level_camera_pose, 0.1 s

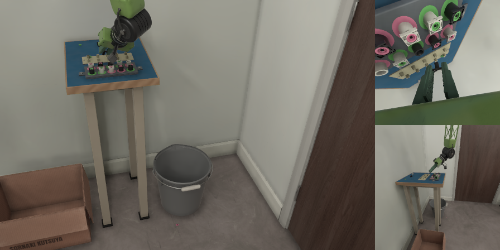R -286 546 1207, -55 65 53, -83 -37 -41, 19. Camera 1401, 2 58 81, 100 -4 0
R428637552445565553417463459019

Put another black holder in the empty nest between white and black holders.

R432637549454561565411474462014
